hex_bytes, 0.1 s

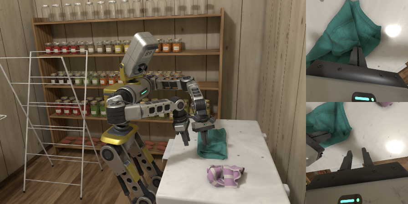R 143 579 1184, 23 97 9, -29 16 -94, 30. L 253 642 1280, 12 98 -19, -95 6 -30, 2. Base. Camera 1535, -1 30 95, 100 4 0

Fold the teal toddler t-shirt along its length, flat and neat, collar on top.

800800800800800800BA180782A80E7EE8027F3FFF800800800
